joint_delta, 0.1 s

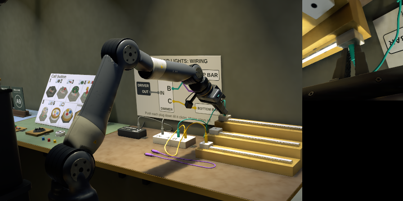R joints 8 41 63 -13 36 19, 730 -128 146, 63 -23 -74, 34 94 0, 10. Torso joints 388. Base. Camera -545 -829 497, 75 63 -20, 63 -77 -7

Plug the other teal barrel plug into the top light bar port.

R500500500500501499516 B500500500
